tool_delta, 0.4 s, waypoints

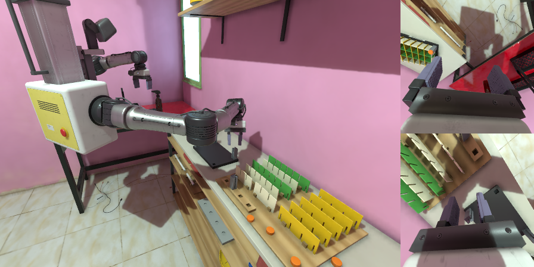R 158 410 792, -3 91 -40, -100 0 8, 38. L -364 220 1209, 0 100 0, -88 0 48, 94. Base. Camera 557, 0 41 91, 100 1 0

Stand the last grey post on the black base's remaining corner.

R562506528484481547500 L500500500
